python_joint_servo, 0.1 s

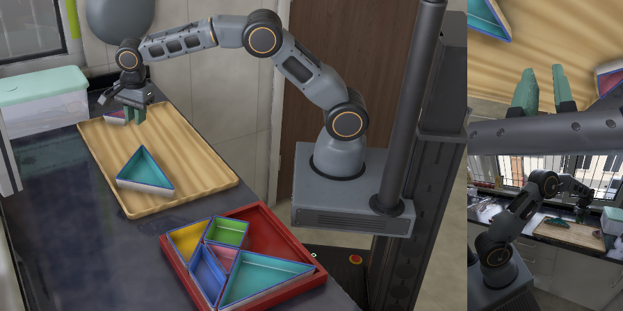R joints -4 40 68 -1 70 -66, 627 37 97, 4 -1 -100, 94 -33 5, 21. Torso joints 390. Base. Camera 199 1226 827, 11 -81 -57, -99 -13 1
arm.servo_j([-0.071, 0.694, 1.182, -0.018, 1.222, -1.161])
arm.gripper.move(0.021)
torso.move(0.390)
base.move(0.000, 0.000, 0.000)

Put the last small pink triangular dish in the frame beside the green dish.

arm.servo_j([0.012, 0.785, 1.039, -0.015, 1.254, -1.324])
